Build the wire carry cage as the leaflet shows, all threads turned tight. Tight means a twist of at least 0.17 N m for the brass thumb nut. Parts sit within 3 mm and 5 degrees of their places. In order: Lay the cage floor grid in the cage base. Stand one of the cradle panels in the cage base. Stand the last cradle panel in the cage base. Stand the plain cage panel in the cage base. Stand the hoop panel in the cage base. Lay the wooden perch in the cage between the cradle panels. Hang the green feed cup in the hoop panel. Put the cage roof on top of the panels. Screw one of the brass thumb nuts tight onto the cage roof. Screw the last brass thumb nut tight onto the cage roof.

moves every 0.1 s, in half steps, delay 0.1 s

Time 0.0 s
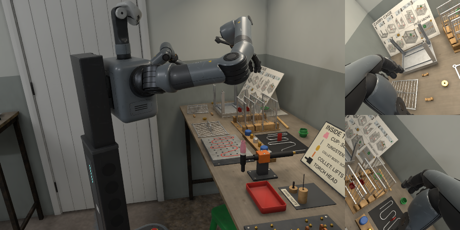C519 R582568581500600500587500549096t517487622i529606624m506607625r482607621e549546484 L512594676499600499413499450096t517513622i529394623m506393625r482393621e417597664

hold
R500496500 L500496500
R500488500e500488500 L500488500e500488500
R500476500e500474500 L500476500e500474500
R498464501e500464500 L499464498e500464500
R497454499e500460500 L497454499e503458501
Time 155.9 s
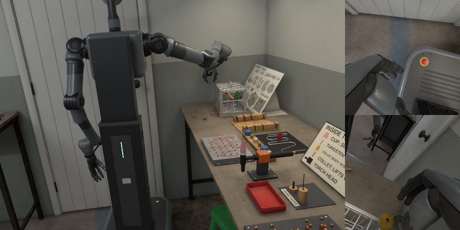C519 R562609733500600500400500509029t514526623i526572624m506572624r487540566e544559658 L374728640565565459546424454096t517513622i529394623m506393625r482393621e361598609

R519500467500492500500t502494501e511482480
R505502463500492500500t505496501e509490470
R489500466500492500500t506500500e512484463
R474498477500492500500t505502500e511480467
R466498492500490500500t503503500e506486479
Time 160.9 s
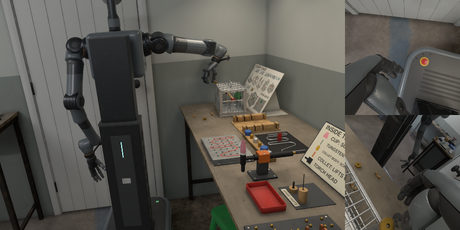C519 R559608728500600500410500456026t516530622i526572624m506572624r487540566e547546664 L374728640565565459546424454096t517513622i529394623m506393625r482393621e361598610

R534502496t500489502
R534504481t502489502
R523504468t504490502
R509504462t506496501e513480469
R491502465t506502500 L500500500
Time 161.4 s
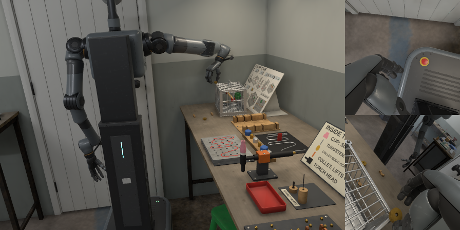C519 R565609725500600501410501456041t514514624i526572624m506572624r487540566e548545662 L374728640565565459547424454096t517513622i529394623m506393625r482393621e361598610

R476498476t504504500
R469498495t501505500
R469500508t499505500 L500500500
R466500519t497504499
R465500530t495503499
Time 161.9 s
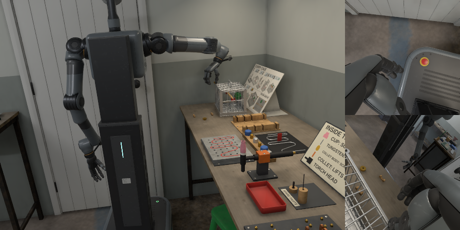C519 R559609721501600500410501457034t521521624i526572624m506572624r487540566e549542657 L374728640564565459546424454096t517513622i529394623m506393625r482393621e361598610

R486500542t495501499
R512500545t499500500
R535500533t500499500
R548500514
R547500490
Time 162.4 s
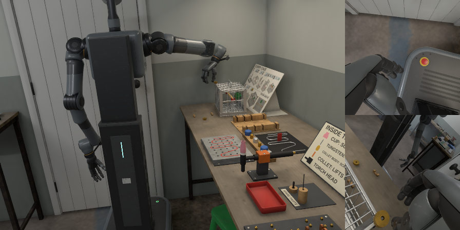C519 R561609731500600500410500457033t516522623i526572624m506572624r487540566e545547668 L374728640565565459546424454096t517513622i529394623m506393625r482393621e361598609

R540498475
R527500479
R512500492
R501500502
hold
